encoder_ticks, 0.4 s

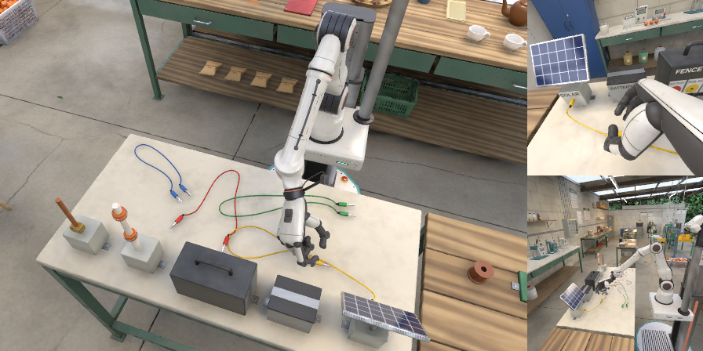R joints 8 13 120 -88 -32 141, 662 86 937, 11 67 -73, 95 -28 -11, 12, tips 25 42 154, 24 91 157, 9 61 105, -14 57 94, -30 55 85. Torso joints 459. Base. Camera 1211 27 1985, -60 -14 -79, -26 96 3
2144,2200,3416,1046,1681,3655,12,25,42,154,24,91,157,9,61,105,-14,57,94,-30,55,85,459,0,0,2048

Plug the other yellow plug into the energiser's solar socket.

2172,2222,3370,921,1621,3598,12,25,42,154,24,90,157,9,62,106,-14,58,94,-30,55,85,459,0,0,2048
